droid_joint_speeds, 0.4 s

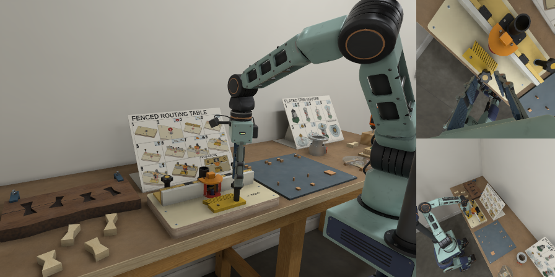R joints -100 39 -80 115 43 64 121, 352 262 120, 1 0 -100, 87 -50 0, 48. Torso joints 284. Base. Camera -291 760 474, 82 -50 -28, -51 -86 2

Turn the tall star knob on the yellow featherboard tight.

[0.04, -0.08, -0.13, -0.41, -0.19, 0.37, 0.17, 0.35, 0.000, 0.000, 0.000, 0.000]
